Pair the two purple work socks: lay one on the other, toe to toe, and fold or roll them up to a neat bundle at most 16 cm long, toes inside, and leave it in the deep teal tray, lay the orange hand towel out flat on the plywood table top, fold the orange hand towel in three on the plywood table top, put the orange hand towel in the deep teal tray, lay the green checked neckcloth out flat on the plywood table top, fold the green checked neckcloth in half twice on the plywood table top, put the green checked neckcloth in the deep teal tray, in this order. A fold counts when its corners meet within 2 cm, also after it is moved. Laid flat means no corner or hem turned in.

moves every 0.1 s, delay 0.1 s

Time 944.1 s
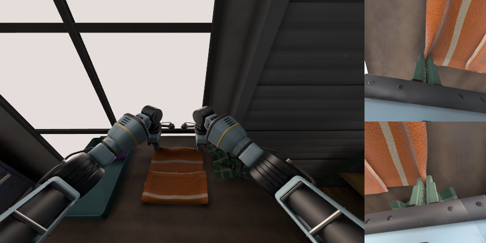C538 R522634358500600493502507600007e565583297 L467633360500600493498493400004e428584297 E500538

hold
hold
R500494494506500500500 L500495494506500500500
R500488487512500500500 L499488487512500500500
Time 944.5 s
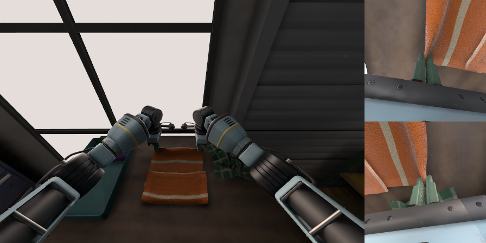C538 R521634357500600494502506600007e565583297 L467633359500600494498494400004e428584296 E500538

R501485483514501499500 L499485483514500500500
R500485482516501499500 L499484482515500500500
R500484480519500499500 L499484479518500500500
R500483476521500499500 L499483476521500499500
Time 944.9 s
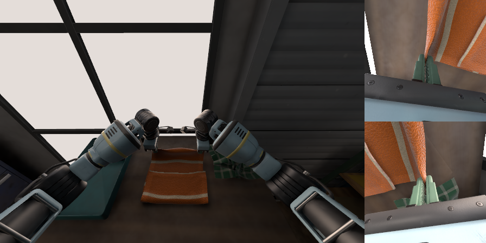C538 R522627350501599517503483598006e577590292 L466626352500599517498517401004e416590290 E500538

R499482472524500499500 L500483472524501499500
R498483468526500499500 L500483468527501500500
R498486465525500499500 L500485464526500499500
R498491461522500499500e517511484 L500489460523500499500
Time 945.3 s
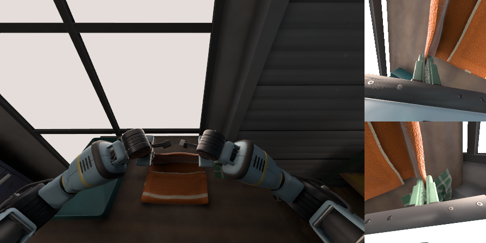C538 R521619338502585552503448585006e589597285 L466619340500586552498552415004e402596280 E500538

R498499458516500500500e511511485 L499498458516501499500
R498508459506500500500 L499508459506501500500
R498516460498500500500 L499516459498500500500
R499519462494501500500 L499519461495500500500
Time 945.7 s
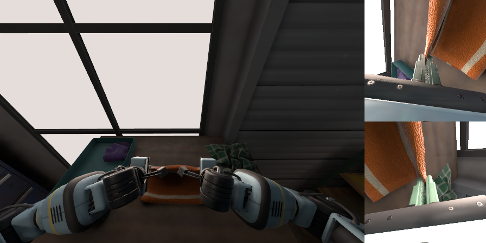C538 R521620320502575567503433575006e594602279 L465619321501575566498566425004e393602269 E500538

R499520467494501499500 L499520467494500501500
R498520474495500500500 L500521476495500501500e498506490
R498520482495500500500 L501520483496500500500e498504492
R499521487495500500500 L501521486496500500500
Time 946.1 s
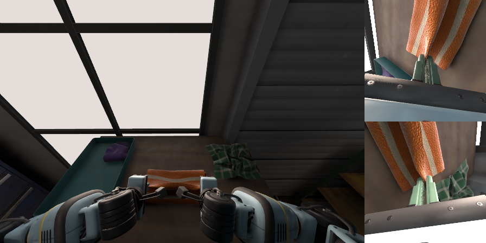C538 R520629307502580561504439579006e593608273 L465628309501580561498561420004e392606263 E500538

R498517491497500500505 L501517489496500500510
R499508496 L500508494498500500506
R500502499499500500500 L500502498
hold
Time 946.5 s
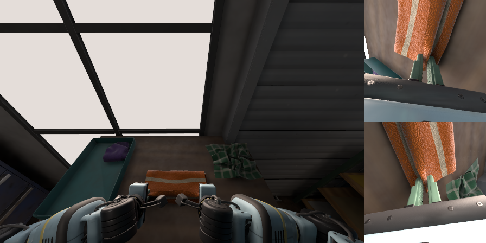C538 R520634304502582558504442581011e593611270 L465633305501582557498557418011e391607260 E500538

hold
hold
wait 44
R500497497499500500508 L500497500499500500509
R500491492496500500500 L500491501496500500500
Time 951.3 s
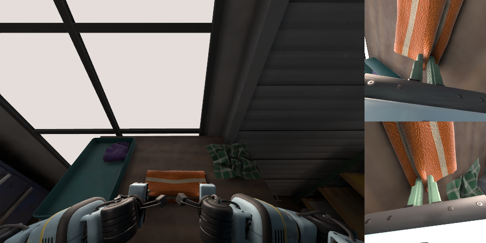C538 R520634304503582557504443582014e593610270 L465633305501582557498557418011e391607260 E500538

R499485489492497500505 L500485497491497499510
R499482488486492499500e497490513 L500482491485492498500
R499484494485484497505e507475523 L500484490483484495505e514493522
R500489503487473495500e520458529 L500490496484474492500e507483526
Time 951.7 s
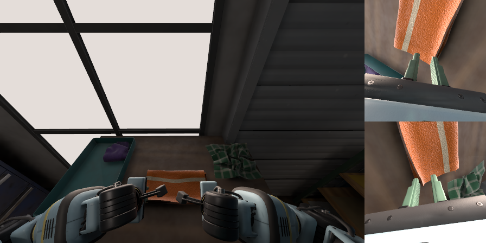C538 R520628300499590544496456590029e592609273 L465627303499590543507543410029e395607264 E500538

R501495509490466495505e526455524 L500495504486467491505e503479525
R501497513492462495500 L500498510488463490500e500477522
R501499514493460495504 L500499514489461490504e496476519
R501499516494459495500 L499500516489460490500e494474517
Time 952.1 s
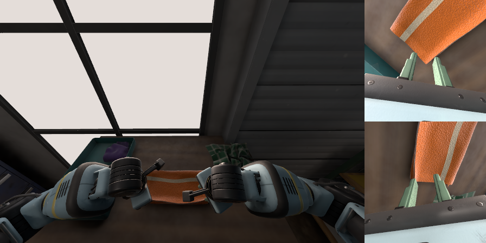C538 R520625304489595528448471580038e601592282 L465625305497597523555521419038e396599275 E500538

R501500516494459495505 L499500516489460490505e491473514
R501500516494460495500 L500500515489461490500e490473511
R501500516495459495505 L500500516490460490505e493484504
R500500517495459495500 L500500517490460490500e497499498
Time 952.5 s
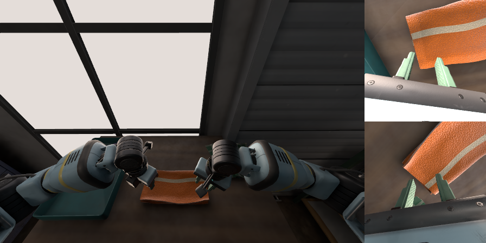C538 R520626311485598510409482538048e604584286 L465625312503600506593499463048e393587281 E500538

R500500514496468497500 L500500514492469492500
R500500506498485499500 L500501507496486496500
hold
hold
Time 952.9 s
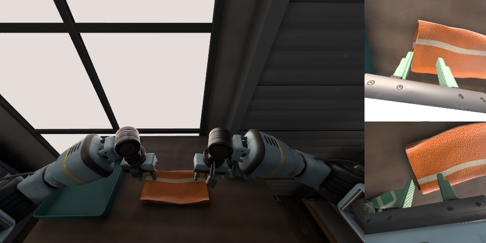C538 R520626315487599500401487503048e601579289 L465625316512599499599488498048e393588280 E500538

L500499500501500500500
hold
L500500500
R501507500500499499500 L499508499
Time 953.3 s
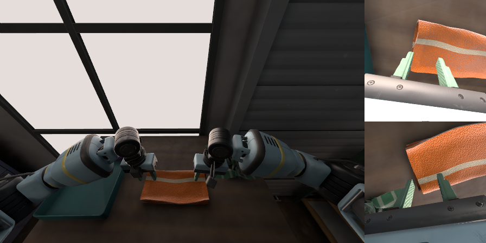C538 R520626315487599500401487503048e601579289 L465625316512599500599488498048e393588280 E500538

R503521500 L497521499
R503529500 L496529500
R504529500 L496528500500501499500
R503523500 L497523500
